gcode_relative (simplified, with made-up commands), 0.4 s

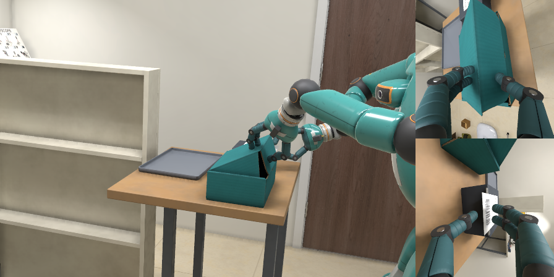R 476 -46 78, 85 40 -35, 37 4 93, 25, tips 0 -21 145, 12 21 147, -12 20 146. L 457 251 137, 47 -47 -75, -83 5 -56, 38, tips 0 27 145, 12 -26 146, -12 -30 147. Base. Camera 181 1439 447, 34 -91 -23, -93 -36 5

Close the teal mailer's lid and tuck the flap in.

T1 G91 G1 X0.0 Y0.0 Z0.0 A0.0 B0.0 C0.0 S24.9
T2 G91 G1 X4.7 Y0.6 Z8.8 A-0.3 B4.2 C0.0 S28.0
T2 M100 (thumb) 0.0 -1.3 -0.1
T2 M100 (index) 0.0 -1.3 0.7
T2 M100 (middle) 0.0 3.6 -0.8
